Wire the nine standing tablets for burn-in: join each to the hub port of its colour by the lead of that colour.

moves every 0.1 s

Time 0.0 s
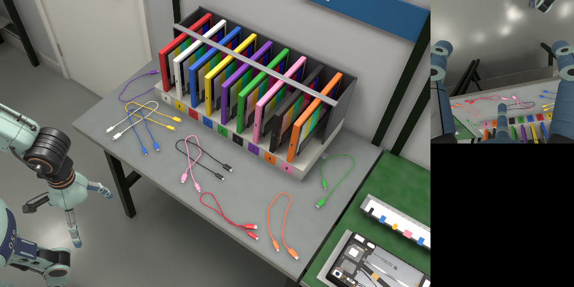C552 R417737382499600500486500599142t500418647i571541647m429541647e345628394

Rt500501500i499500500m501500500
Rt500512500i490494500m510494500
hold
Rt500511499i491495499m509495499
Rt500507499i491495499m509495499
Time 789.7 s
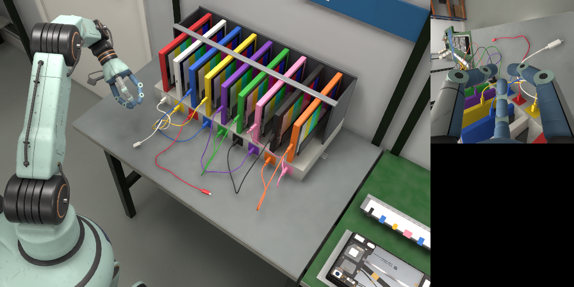C552 R435756492549557434498576565017t500483646i514509647m485508646e405672462

R500504495511515499500
R500504495511515499500
R500504495511515499500
R501504495511515499500
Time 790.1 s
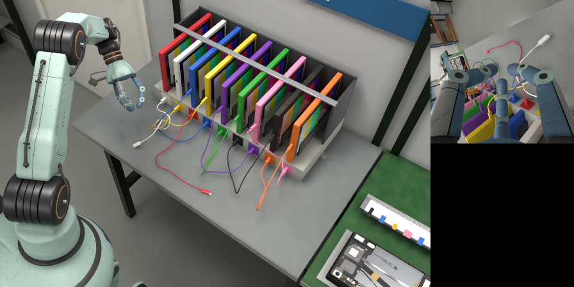C552 R435758490535568435516564575017t500483646i514509647m485508646e409668459

R501505495511515499500
R501505495510516499500
R501505495509516498500
R500505496510516498500
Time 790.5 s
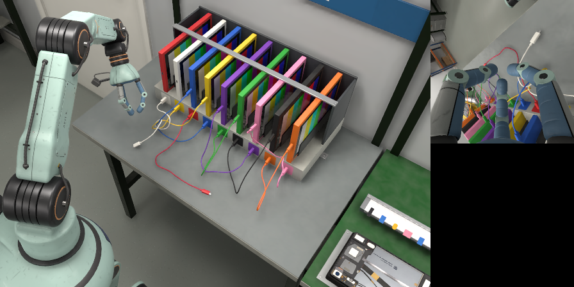C552 R435761488522576439536552578017t500483646i514509647m485508646e413664456

R500505495510516499500
R501505495509516499500
R502504495509517498500
R501505495509517498500
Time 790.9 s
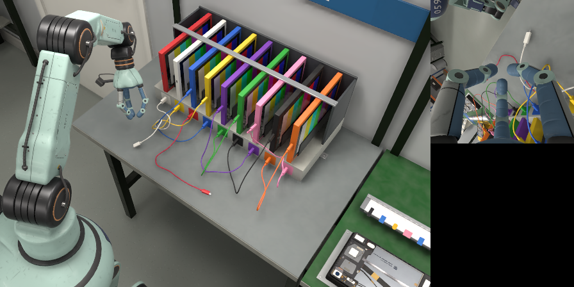C552 R435763486510584447556540573017t500483646i514509647m485508646e417660451

R501505496509517499500
R501505496509516499500
R501504496508516498500
R501504496508517498500
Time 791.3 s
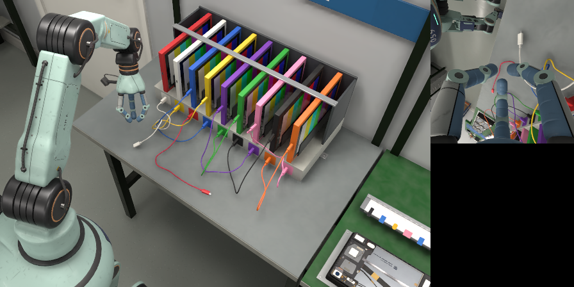C552 R435766485500590456574530561017t500483646i514509647m485508646e419655447

R501504496508517499500
R501504496508516499500
R501505497508517498500
R501505497508517498500
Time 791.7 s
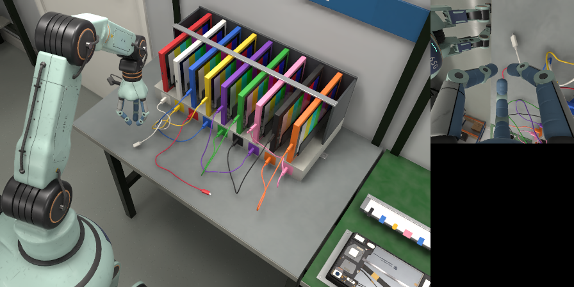C552 R435768483493595469588521543017t500483646i514509647m485508646e421651442

R501504497508517498500
R501504497508517498500
R501504497508517499500
R500505498507517499500
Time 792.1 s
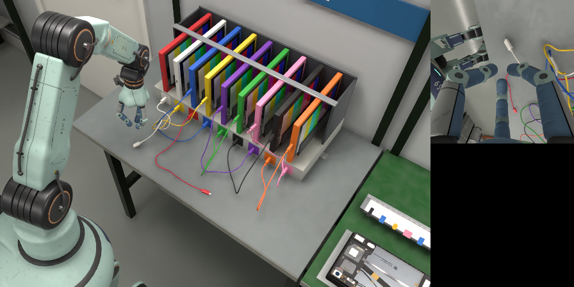C552 R435770483488598483597515521017t500483646i514509647m485508646e422647436

R501505497507517499500
R501504497507516498500
R500504497507517498500
R500504497507517499500
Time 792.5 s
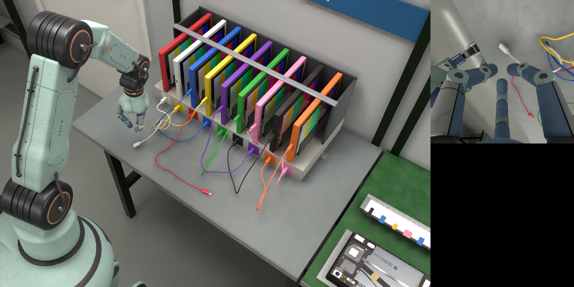C552 R435772482488599496599512497017t500483646i514509647m485508646e422644432

R501503498505513499500
R501504498504509499500
R500513499502505500500
R499522500
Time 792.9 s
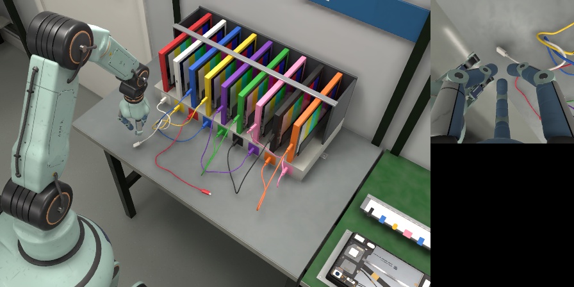C552 R435776481489599502598512485017t500483646i514509647m485508646e423644431

R500521501
R500514500
R500507500
hold
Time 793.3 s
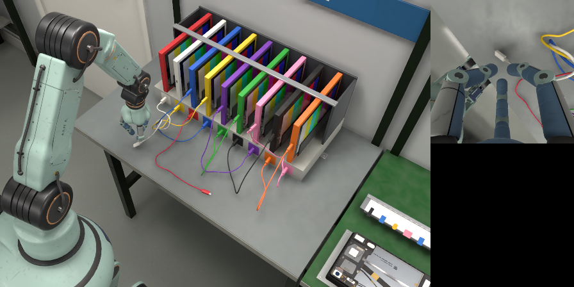C552 R435782481489599501598512486017t500483646i514509647m485508646e425647435

R500500500
hold
R500501500i499499500m501500500
R500504500502496500500t500503499i495497498m505498498
R500507500503492500500t500500501i500499500m501500500
R500509500503490500500t500503499i496498498m504498498
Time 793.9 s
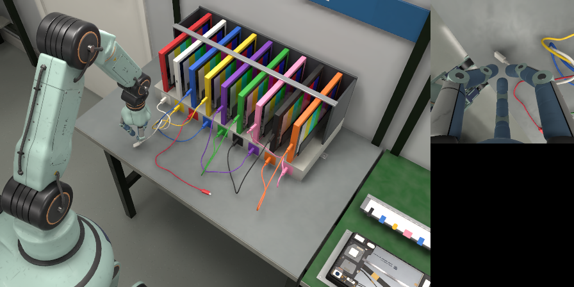C552 R435783481488599503599512492013t500485646i512507646m488507646e425648436

R499509500504489500500t500499501i501501501m498501501
R500509500504489500500t500503499i496498499m503498499
R500509500504490500500t500506498i493496497m506496497
R499509500503490500500t500501500i501500501m499500501
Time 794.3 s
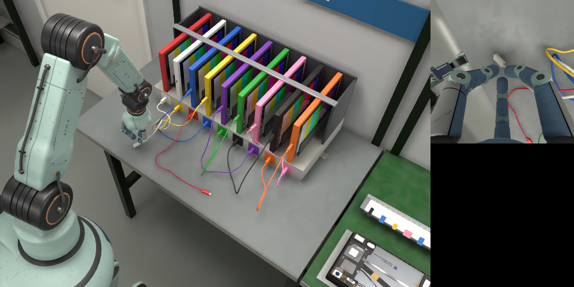C552 R435787482487599507599512508007t500487646i509505645m490506645e427650437

R499508500503491500500t500498501
R500505500502494500500i505503502
R500502500501498500500
hold
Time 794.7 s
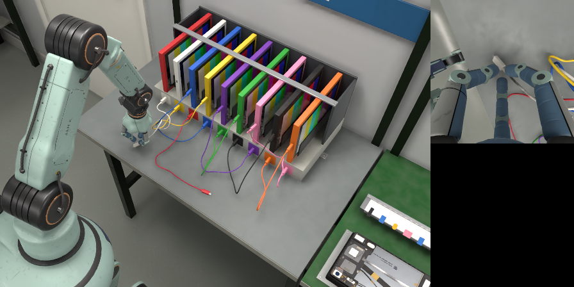C552 R435790482487599509598512517012t500486647i512507646m487507646e428651438

hold
R500503499503499502500t500501500m501500500
R501506499505498502500t500504499i496497498m505498498
R501507499504498501500t500503500i498498500m503499500
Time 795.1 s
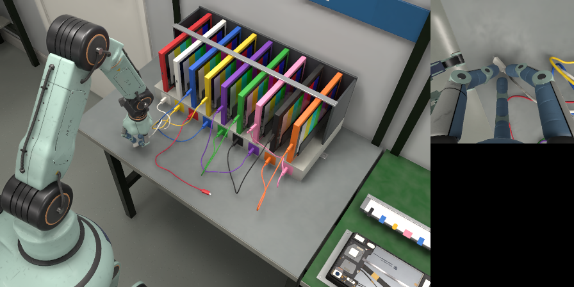C552 R435791481485598512597513519011t500487646i512507646m488507646e429652438

R500505500t500503499i496498499m504498499
R500503500t500500501i500500501m500500501
R500502501
hold
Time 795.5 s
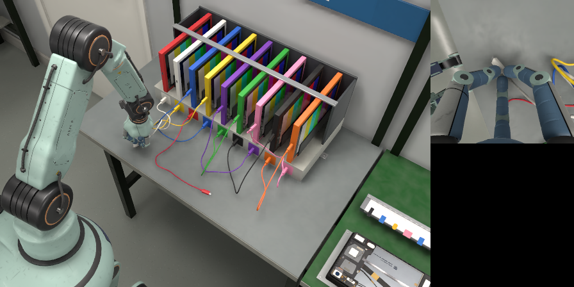C552 R435793482484598513597513520006t500489647i510506646m491506646e430653439

hold
hold
Rt500506499i496498500m504497500
hold
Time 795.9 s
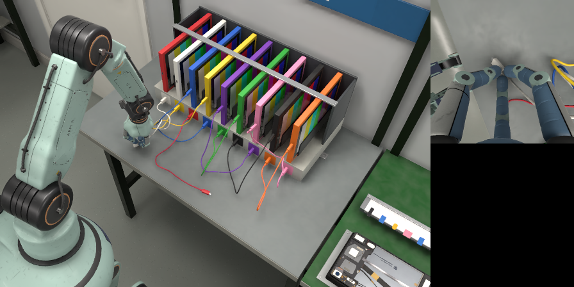C552 R435793482484598513597513520003t500491647i509505647m492505647e430653439

Rt500506500i496498500m504497500
Rt500505500i495497500m505497500
Rt500506499m506497499
Rt500507499i494496499m507496499
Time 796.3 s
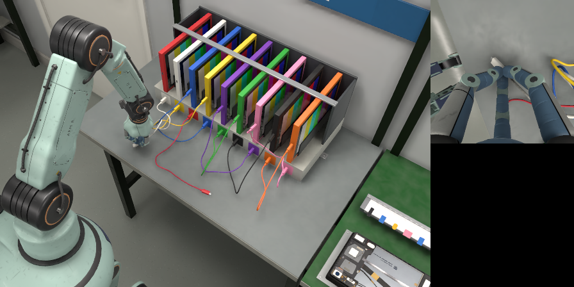C552 R435793482484598513597513520000t500494648i507505649m493505649e430653439

Rt500504498i496497497m504497497
R500501500t500508496i491494495m509494494
Rt500512494i486491492m514491491
Rt500514493i484490490m516490490
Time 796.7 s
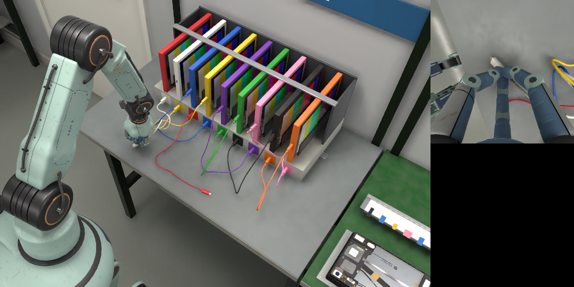C552 R435793482484598513597513520000t500495648i506504648m494504648e430653439

Rm516490490
hold
hold
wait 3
R500499500
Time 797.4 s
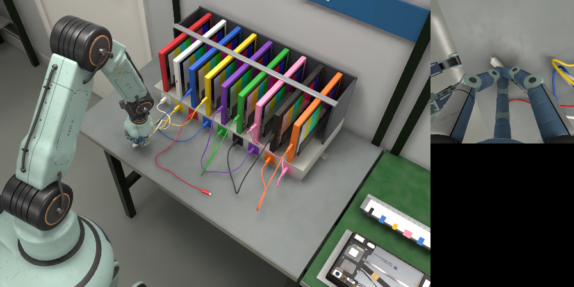C552 R435793482484598513597513520000t500495648i506504648m494504648e430653439

hold
R498497499
R497495499
R496492500
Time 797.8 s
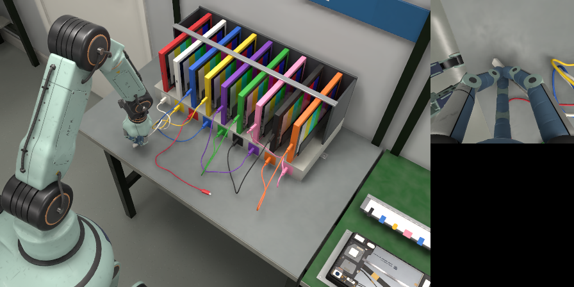C552 R434791481484598514597513520000t500495648i506504648m494504648e429652439

R495489500
R493487500
R493487500
R496492500
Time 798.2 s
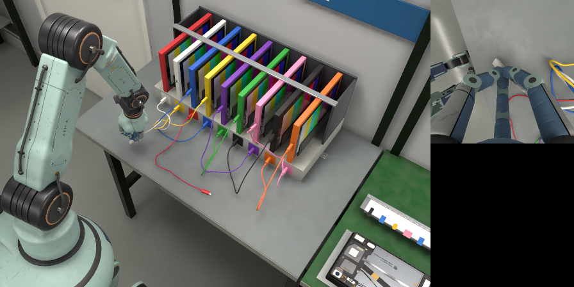C552 R431786481484598514597513520000t500495648i506504648m494504648e426648435

R499497500
hold
hold
hold
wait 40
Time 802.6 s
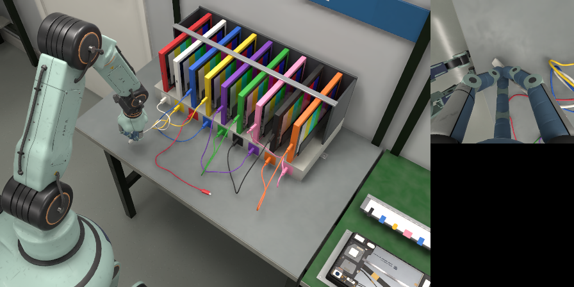C552 R431786481484598513597513520000t500495648i506504648m494504648e426648435

hold
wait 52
R498500502501501497500
R495500504503503494500
R492499506505505492500
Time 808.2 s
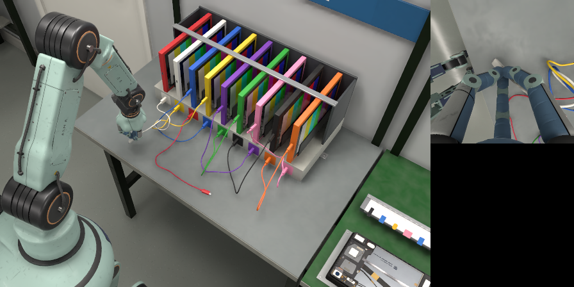C552 R430786482489598516598508519000t500495648i506504648m494504648e424647435

R490499508507507491500
R490499508509509492500
R491498508511511493500
R492498509513511495500
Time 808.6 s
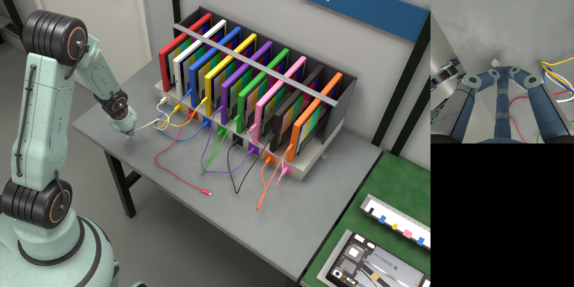C552 R427785486504596528600494505000t500495648i506504648m494504648e418645435

R491498510514511497500
R491497511514511500500
R494497509513512501500i485491491m515490491
R495497509514511502500i485490490m516490490
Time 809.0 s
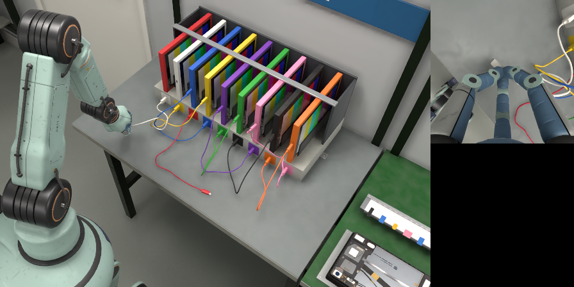C552 R424784491512588545599493487000t500495648i506504648m494504649e415646437

R496496509514510502500
R498494510514510503500
R499493510515510503500
R501492510514510503500
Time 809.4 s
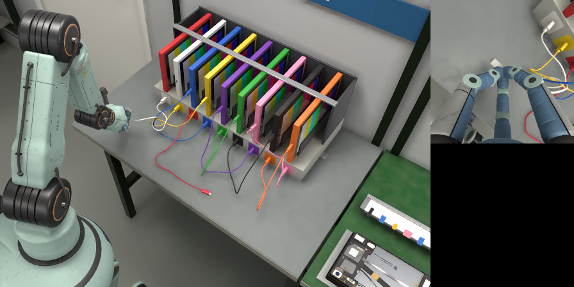C552 R423781496517577561596502471000t500495648i506504648m495505649e414648440

R502491510513510503500
R503490510513510503500
R505490510513511503500
R506489510513512502500
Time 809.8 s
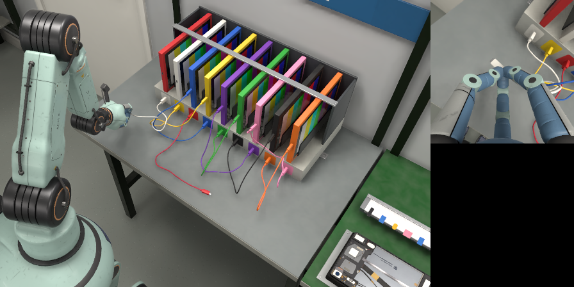C552 R425777500524566572590513458000t500495648i506504648m495505649e413650442

R506488509513512502500
R507488509513512501500
R508488509513512500500
R509487509513512498500
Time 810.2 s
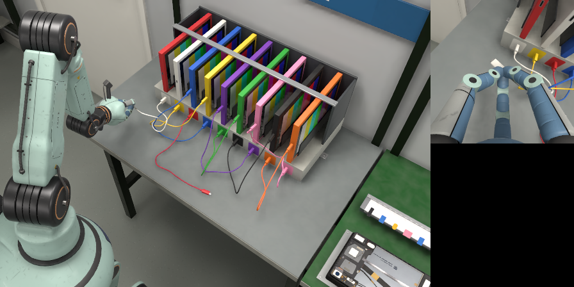C552 R428771505536552577581524446000t500495648i506504648m495505649e410652446

R511487508512512495500
R511488507511512493500
R510490505509512491500
R509492504507512490500
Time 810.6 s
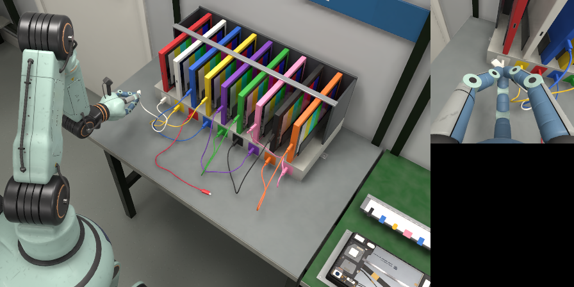C552 R434765508554535577573526437000t500495648i506504648m495505649e406657451

R510494503505513489500
R510495503504514489500
R510496503504514489500
R510497503503514489500
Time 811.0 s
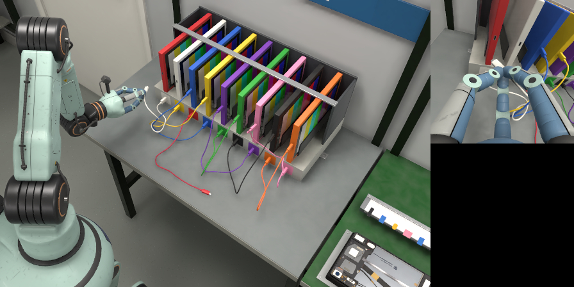C552 R439762509573519566563520425000t500495648i506504648m495505649e401664457

R510498503502515490500
R512499502501515491500
R513500503501514491500
R514501504500514491500
